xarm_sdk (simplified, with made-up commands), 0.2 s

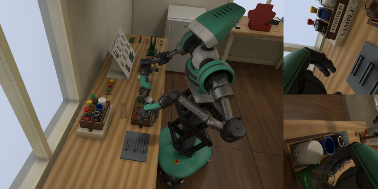R 415 36 122, 40 11 -91, -32 95 -3, 23, tips 15 27 124, 24 64 125, 6 67 125, -10 43 56, -22 42 51. L 421 338 193, 23 41 -88, -87 50 0, 38, tips 15 -20 124, 23 -73 125, 6 -73 125, -10 -40 66, -22 -39 59. Base. Camera 577 1094 1061, -11 -75 -66, -99 11 5
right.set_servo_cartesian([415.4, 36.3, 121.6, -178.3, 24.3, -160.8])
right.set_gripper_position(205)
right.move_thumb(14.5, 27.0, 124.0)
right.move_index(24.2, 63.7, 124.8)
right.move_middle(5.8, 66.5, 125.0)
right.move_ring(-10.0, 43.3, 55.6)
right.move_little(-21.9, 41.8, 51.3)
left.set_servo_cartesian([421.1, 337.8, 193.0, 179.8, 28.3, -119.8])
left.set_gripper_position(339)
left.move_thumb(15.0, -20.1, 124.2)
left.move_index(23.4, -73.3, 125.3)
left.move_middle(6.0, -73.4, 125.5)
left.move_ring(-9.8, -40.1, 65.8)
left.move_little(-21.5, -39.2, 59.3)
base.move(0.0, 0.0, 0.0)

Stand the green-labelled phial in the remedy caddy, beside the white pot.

right.set_servo_cartesian([414.7, 35.7, 117.2, -178.4, 23.9, -160.9])
right.set_gripper_position(74)
right.move_thumb(16.6, 39.9, 121.0)
right.move_index(22.4, 59.3, 124.1)
right.move_middle(5.6, 60.0, 122.4)
right.move_ring(-10.1, 43.6, 55.3)
right.move_little(-21.3, 41.0, 51.4)
left.set_servo_cartesian([421.0, 337.6, 193.1, 179.8, 28.3, -119.8])
left.set_gripper_position(338)
left.move_thumb(15.4, -20.1, 124.2)
left.move_middle(5.9, -72.7, 125.4)
left.move_ring(-9.9, -40.1, 65.2)
left.move_little(-21.4, -39.3, 58.7)
base.move(-0.1, -0.1, 0.0)
